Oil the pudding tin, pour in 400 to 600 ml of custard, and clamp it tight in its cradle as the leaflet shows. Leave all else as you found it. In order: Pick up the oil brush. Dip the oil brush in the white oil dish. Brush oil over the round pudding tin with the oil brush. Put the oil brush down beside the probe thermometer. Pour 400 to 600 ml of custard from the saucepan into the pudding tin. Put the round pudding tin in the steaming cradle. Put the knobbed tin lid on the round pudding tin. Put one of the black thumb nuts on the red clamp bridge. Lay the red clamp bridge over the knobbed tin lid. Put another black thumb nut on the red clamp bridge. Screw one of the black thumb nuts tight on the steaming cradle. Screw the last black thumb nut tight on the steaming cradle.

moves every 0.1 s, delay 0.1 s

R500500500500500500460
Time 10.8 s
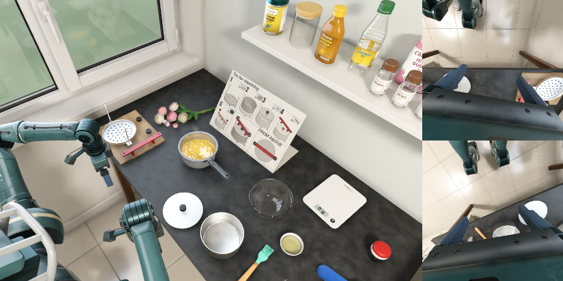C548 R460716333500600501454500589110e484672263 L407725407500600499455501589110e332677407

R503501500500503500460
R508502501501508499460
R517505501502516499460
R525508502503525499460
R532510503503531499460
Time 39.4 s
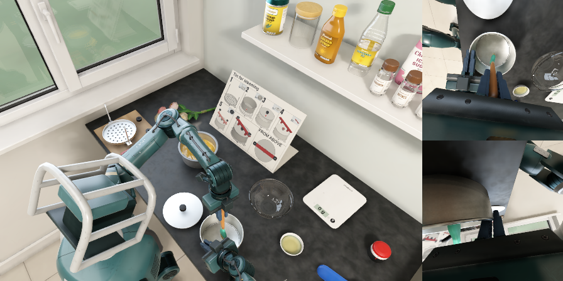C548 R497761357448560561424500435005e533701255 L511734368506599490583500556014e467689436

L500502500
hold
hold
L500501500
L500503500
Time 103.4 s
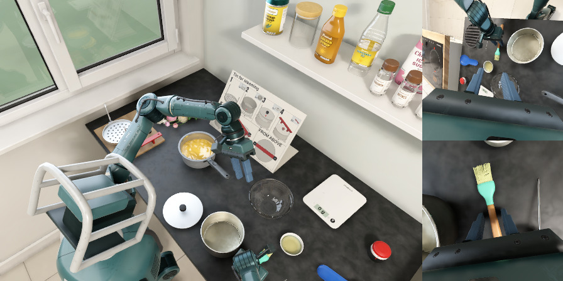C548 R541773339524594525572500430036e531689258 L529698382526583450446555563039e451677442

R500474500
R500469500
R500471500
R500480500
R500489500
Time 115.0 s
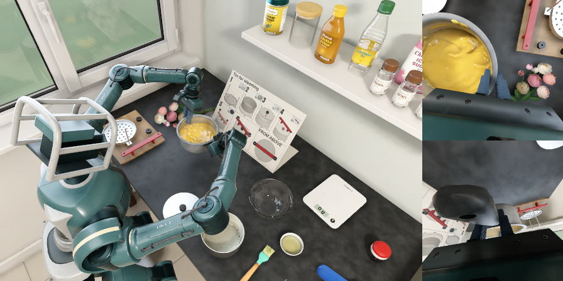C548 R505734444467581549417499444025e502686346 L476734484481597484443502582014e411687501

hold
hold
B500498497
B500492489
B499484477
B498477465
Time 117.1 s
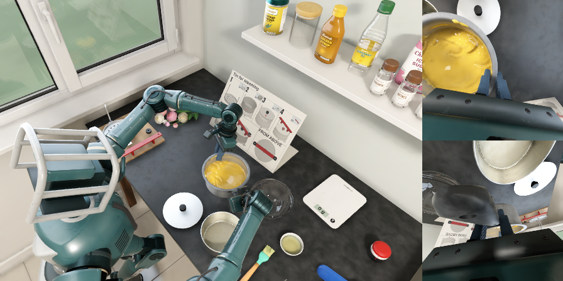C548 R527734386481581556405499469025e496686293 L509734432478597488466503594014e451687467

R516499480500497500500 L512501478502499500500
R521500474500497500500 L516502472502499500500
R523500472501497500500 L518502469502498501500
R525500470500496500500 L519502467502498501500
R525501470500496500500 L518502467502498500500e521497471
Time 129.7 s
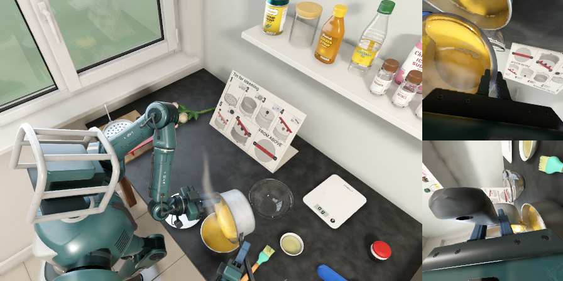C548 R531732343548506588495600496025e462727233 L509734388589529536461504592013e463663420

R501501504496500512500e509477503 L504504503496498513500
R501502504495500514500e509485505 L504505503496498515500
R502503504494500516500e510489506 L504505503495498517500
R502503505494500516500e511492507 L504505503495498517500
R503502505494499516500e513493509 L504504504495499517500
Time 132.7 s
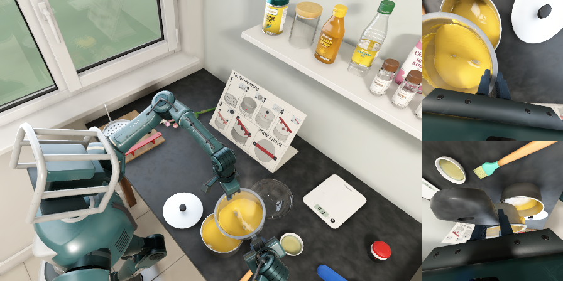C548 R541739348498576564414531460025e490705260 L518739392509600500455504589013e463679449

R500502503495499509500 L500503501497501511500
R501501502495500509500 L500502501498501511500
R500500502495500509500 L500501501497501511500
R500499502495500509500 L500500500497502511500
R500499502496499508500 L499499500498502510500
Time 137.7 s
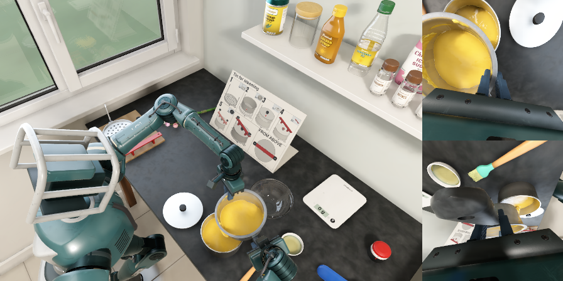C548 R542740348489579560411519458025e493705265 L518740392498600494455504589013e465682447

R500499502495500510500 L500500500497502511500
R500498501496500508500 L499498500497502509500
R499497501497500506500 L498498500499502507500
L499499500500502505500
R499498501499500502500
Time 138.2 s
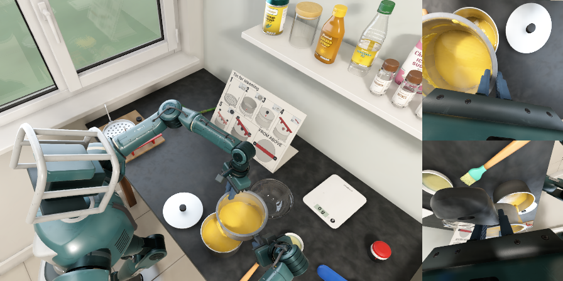C548 R542740348476580554410501457025e496704274 L519740392482597487454504589013e468686445

L498500500501501502500
L498500500
hold
hold
hold
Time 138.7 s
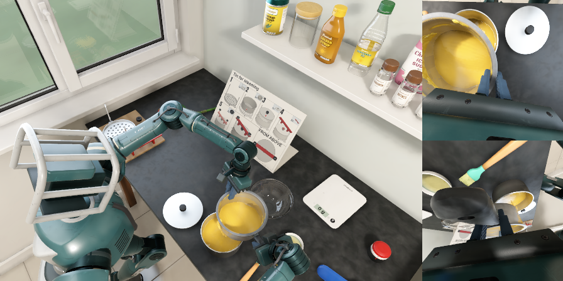C548 R542740348474581553409499458025e496703275 L519740392480597486454504589013e468687445

hold
hold
hold
hold
hold
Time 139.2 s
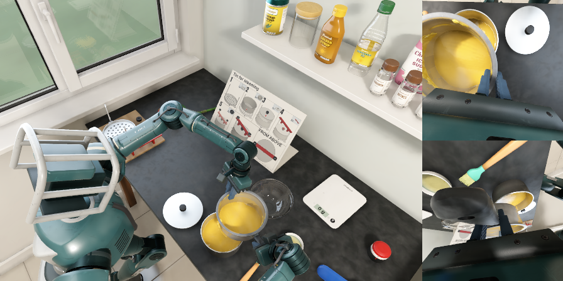C548 R542740348474581553409499458025e496703275 L519740392480597486454504589013e468687445

hold
hold
hold
hold
hold
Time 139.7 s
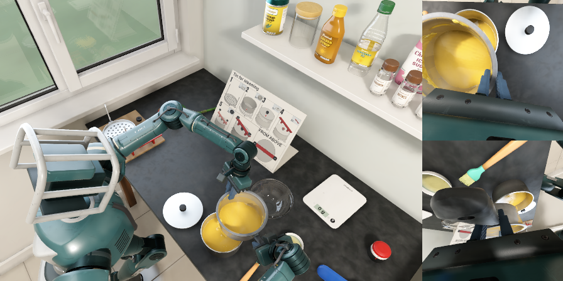C548 R542740348474581553409499458025e496703275 L519740392480597486454504589013e468687445

hold
hold
hold
hold
hold
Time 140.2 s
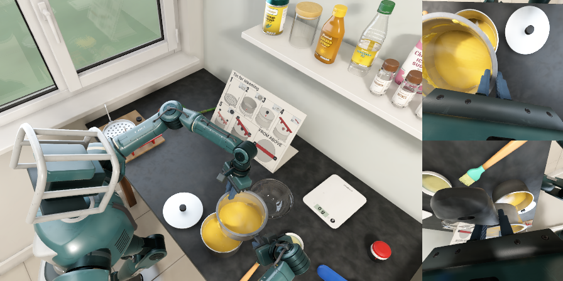C548 R542740348474581553409499458025e496703275 L519740392480597486454504589013e468687445

hold
hold
hold
hold
hold
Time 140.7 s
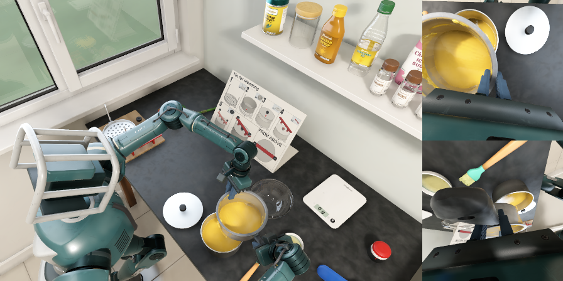C548 R542740348474581553409499458025e496703275 L519740392480597486454504589013e468687445

hold
hold
R500495502 L499496500
R500491502 L499492500
R499486501 L498487500
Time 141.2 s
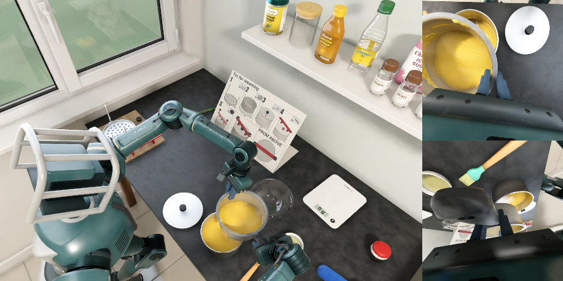C548 R542740348474581553409499458025e496703275 L519739392480597486454504589013e468687445

R499484501 L498485500
R499484501 L499485500
R500487501 L499489500
L499494500
hold
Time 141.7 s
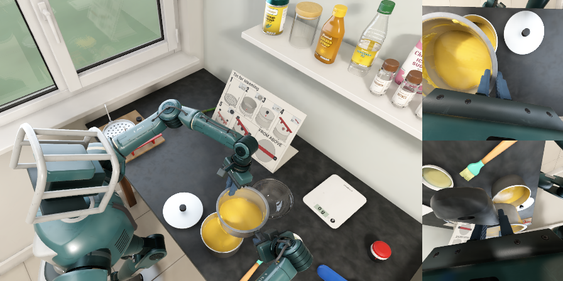C548 R542733348474581553409499458025e496700276 L519733392480597486454504589013e468684444

hold
R499499501
B500501502
B505504511
B512511528
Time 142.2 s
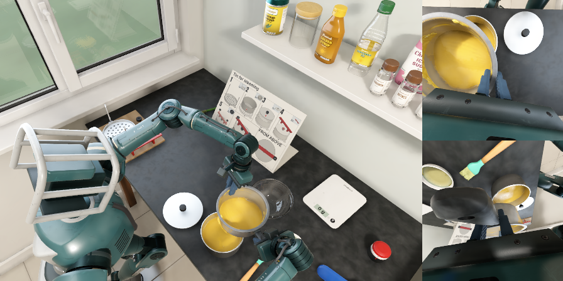C548 R542733348474580554410499457025e496700276 L519732393480597486454503589013e468684444

B520518546
B525523557
B525523558
B522520550
R499498500 B515513535
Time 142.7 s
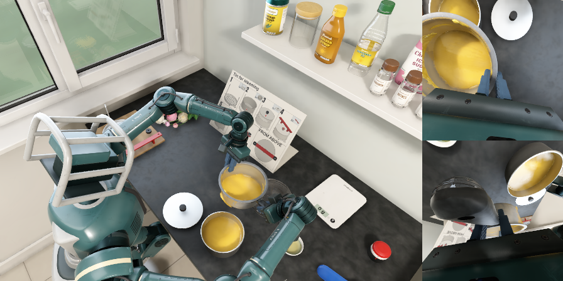C548 R549733381466580549417499444025e515700302 L519733421482597483441504580013e460684464

B507506517
hold
hold
hold
hold
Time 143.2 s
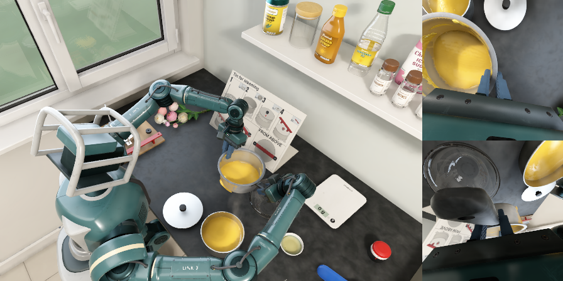C548 R550733395463580547421499439025e521700314 L517732433484597482435504576013e456684471

hold
hold
R497500504 L496501502
R493501508 L493503507
R487504514 L488505513501503501500
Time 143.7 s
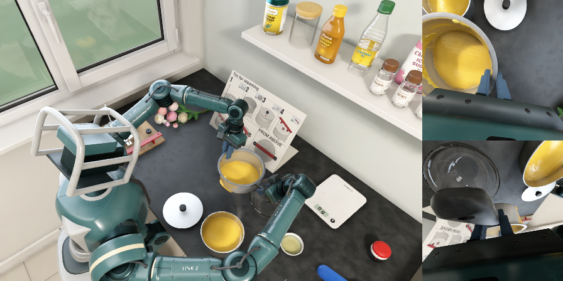C548 R549733395463580546421499439025e521700314 L517733433484597482435504576013e456684472

R483506519 L484507519
R478509524500501500500 L479509524
R475510527 L476511527501503502500
R473510529 L475512529e476503521
R474510529499501500500 L476511529501503501500
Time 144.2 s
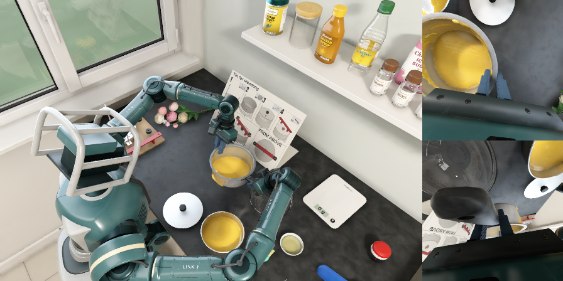C548 R540737405464580547420499440025e521701316 L508736443483597482437503577013e447687481

R474510528 L476511529
R474510528500501500500 L475511529502503502500
R474510529 L475512529
R474510529500500500500 L475511529
R474510529500500500500 L475512530501503501500
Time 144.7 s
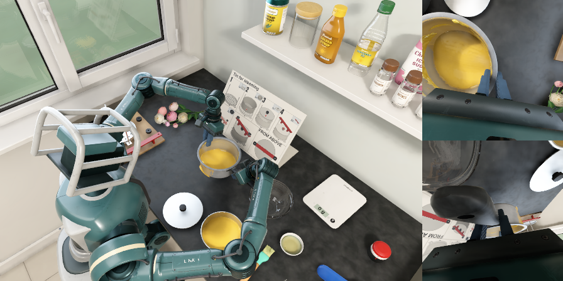C548 R528743420465581548419499442025e521703323 L496742459483597482439503579013e434690492

R473510528500501500500 L475512530e475506512
R474510528 L475512529501503501500e475505510
R474510528500500500500 L476511529
R476511527500500500500 L477512528
R476512525500500500500 L478513527502502501500
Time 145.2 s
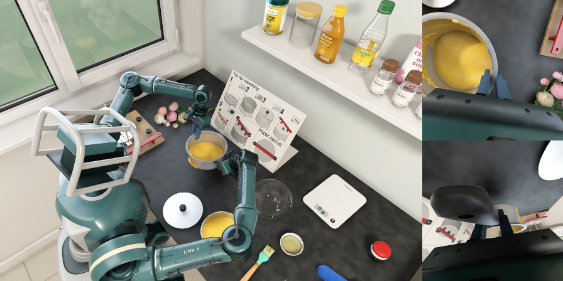C548 R514749434466581548417499444025e520704334 L484748474483597483440504580013e419694498

R481513520500500500500 L482515521502502501500
R485515515 L486516516
R492515509 L492516510
R496513504 L496514505
R499508501 L499510501
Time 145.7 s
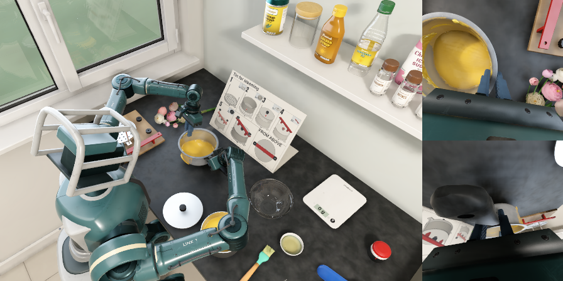C548 R506756444467581549417499445025e518706343 L476756484482597483441504581013e410699501

R499504500 L499506500
hold
hold
R500498499
hold
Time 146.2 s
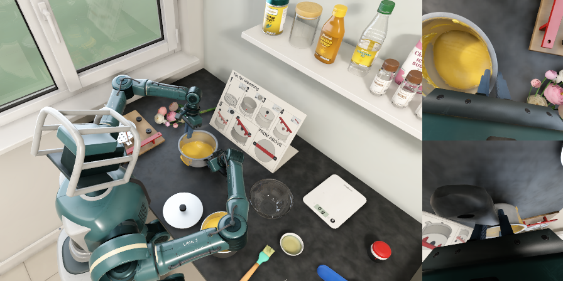C548 R505759445467581549417500445025e518708343 L475759484482597483441504581013e410700501

L500500500
R500501499 L500502500
R500503500 L500505500
R500505500 L500506500
R499504500 L500506500
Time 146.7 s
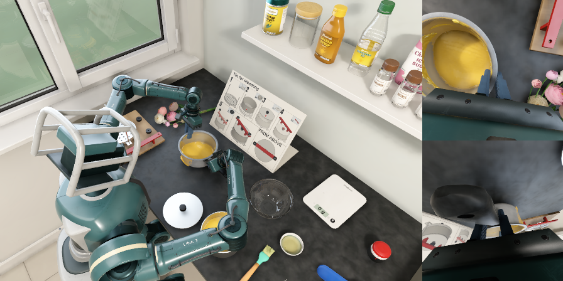C548 R505760444467581549417500445025e518708343 L475760484483597483441504581013e410701501

R499504499 L499506500
R500498499 L500499500500500501500
L500498500500501502500
hold
R499499499500500500500
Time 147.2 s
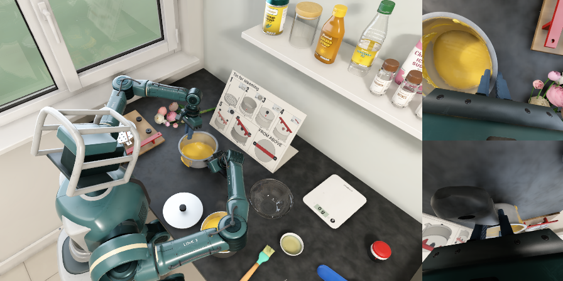C548 R506761445467581549417499444025e518709343 L476761484483597482441504581013e410701501

hold
hold
R500500500500499500530 L499500500502501501523
hold
L499500500
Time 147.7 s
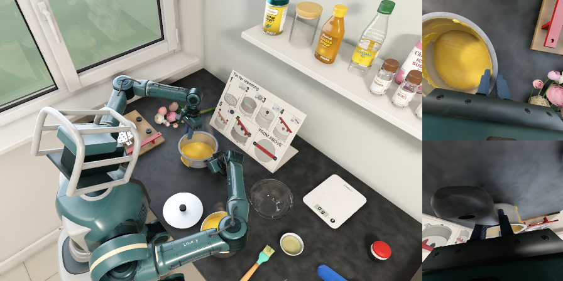C548 R505761444467580549417500445028e518709343 L476760484482597483441504581013e410701501

hold
hold
hold
hold
hold
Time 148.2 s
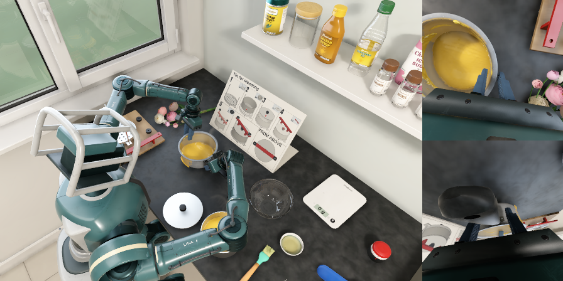C548 R505761444466581549417499444055e518709343 L475761484482597484442503581028e410701501

hold
hold
R500498500 L500498500
R500492500 L500492500
R500483500 L500483500
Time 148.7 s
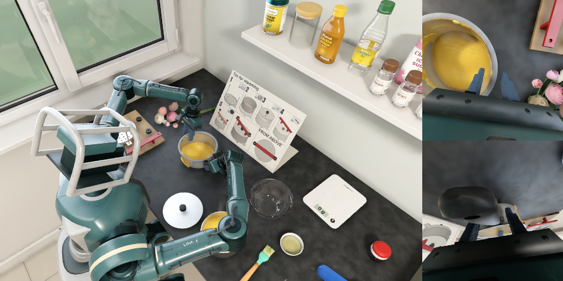C548 R505761444466581549417499444055e518709343 L475760484481597484442502581036e411701501

R500471499 L500470500
R500463500 L500463500
R499465500 L500465499500501500500
R499475500 L500475500
R500487500 L500487500
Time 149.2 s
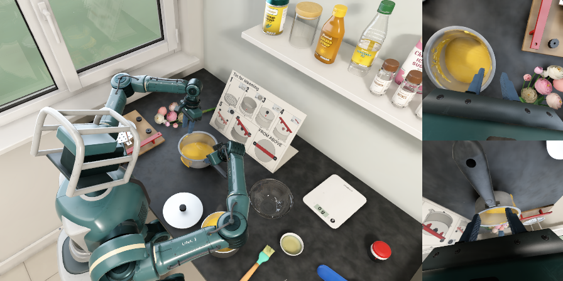C548 R505747444467581549417499444055e517702343 L475746484481597485442502582036e410697501

hold
hold
R501501496501495497475
R501501490502489492500
R502501481505481487500
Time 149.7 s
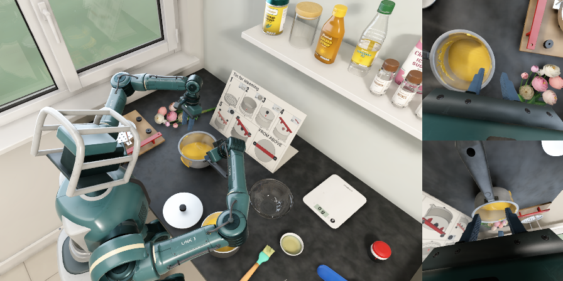C548 R505743444467581548418501442050e517700343 L475743484481597485443502582036e411696500

R503500475507474483500
R505501470507468480500
R504501469507465478500
R504501469507465479500
R504501468507464480500
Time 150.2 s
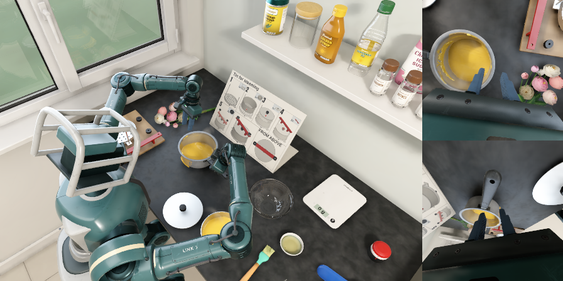C548 R507744431471586542458528414030e520700333 L475743484481597485443502582036e411696500

R504501468506463481500
R504501468506463481500 L501500499500500500494
R504501469506463482500 L503500493
R505501468505462482500 L506500484500502499500e506495498
R505500468504462483500 L510500471501504498500e511491496
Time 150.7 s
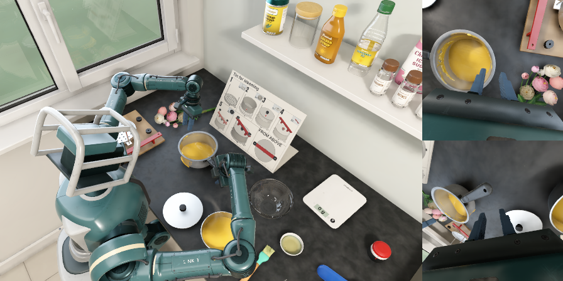C548 R509744415477591535530541414030e521702321 L476743483481597484443502582030e411696500

R504500468504462484500 L514500461501505497500
R504501468504461485500 L517500453502506497500
R504501468503461485500 L518501451502506496500
R504501468502461486500e497500478 L518501449501506496500
R504501468502460487500e496499478 L518501449501506496500
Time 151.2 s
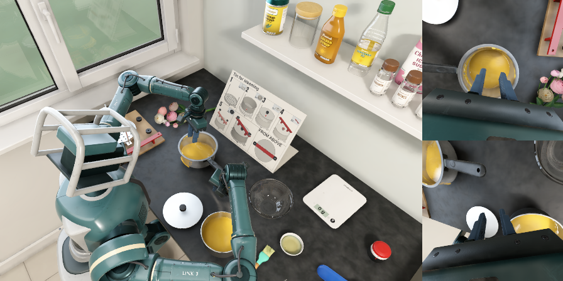C548 R511745398482595527587528459030e521703309 L483743463485598489450502587030e421692497

R505500469502460487500 L518501450501506497500
R505500468501459488500 L519501449501506497500e535488479
R504500468500459489500 L519500449501506496500
R504501468500459489500 L518500450502507496500
R504501468500459490500 L518501450502507497500
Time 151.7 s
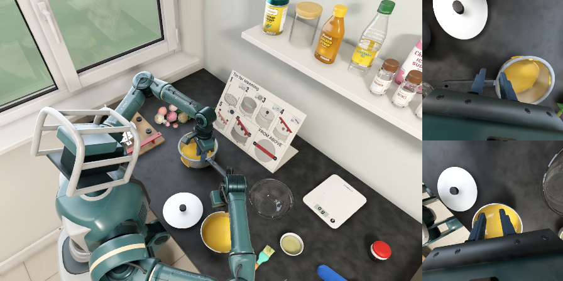C548 R514745381488598518596507528030e518704298 L492744437490599493460502592030e439687488

R504500468499459491500 L518501450502506497500
R504501468498459492500 L518500450502506497500e533494465
R504500469498459492500 L518500450502506497500e530493462
R504500469498459493500e490500479 L518500450502506497500e528494460
R504500468497458494500e489500479 L518501450502507496500e526497458
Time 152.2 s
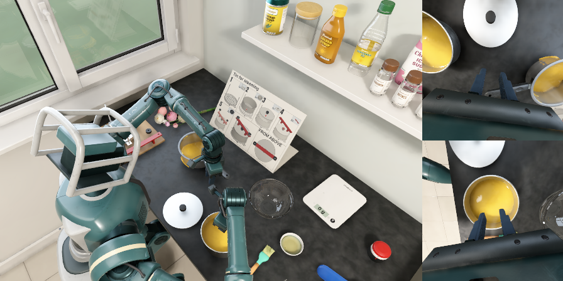C548 R516745365494599510553495585030e514706287 L502744411494600498471500596030e457684470

R504500469496460495500e489501481 L517501452502507496500e523499458
R504500472496463496500e490502483 L516501456501506497500e520500459
R503500479497472497500 L512500467501504498500
R502500486498481498500 L508500478
R501500494499491499500 L504501489500501499500
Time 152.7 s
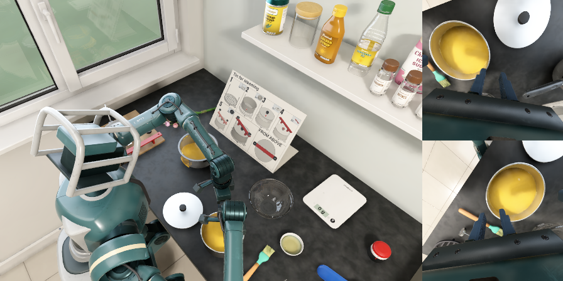C548 R518745350499600501489498599030e509706277 L510744388499600502481498598030e468683449

R500500498
hold
hold
R500508500 L499507501
R500516500 L498516501499500500500
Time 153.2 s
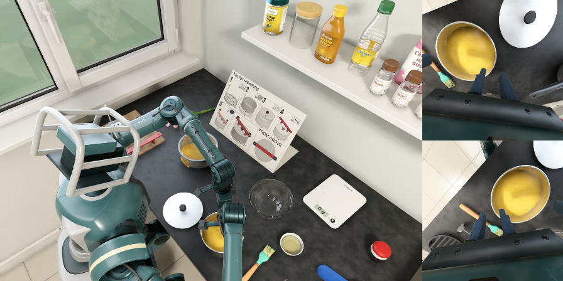C548 R518745348500600500481499598030e508707276 L511745385500600502482498598030e469683447

R499524500 L496527502
R499528500 L495532502498500500500
R499528500 L496530502
R499524500 L498524501e502508502
R499517500 L499517500
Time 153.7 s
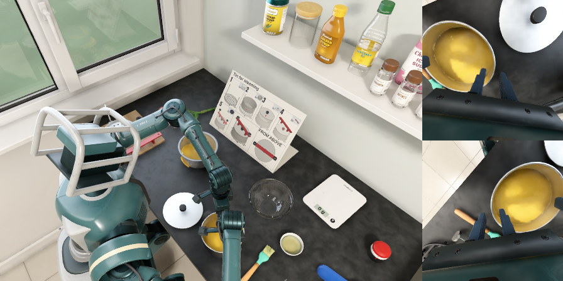C548 R517757348500600500481500598030e508711275 L509758386500600500482500598030e471690450

R500511500 L499512500
R500506500
R500502500 L500502500
hold
R500499500500500500470 L500500500500499500470
